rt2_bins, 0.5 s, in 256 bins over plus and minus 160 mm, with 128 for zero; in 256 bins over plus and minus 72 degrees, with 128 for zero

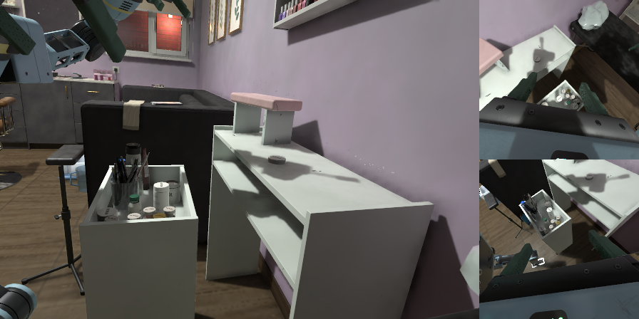R 466 -56 1030, 8 75 -66, 99 -11 0, 110. L 435 429 1169, 65 -38 -66, -51 -86 0, 83. Camera 693 -382 1010, -6 96 -28, 99 8 8

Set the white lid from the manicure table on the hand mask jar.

0 128 128 128 128 128 128 0 176 127 70 128 128 129 63
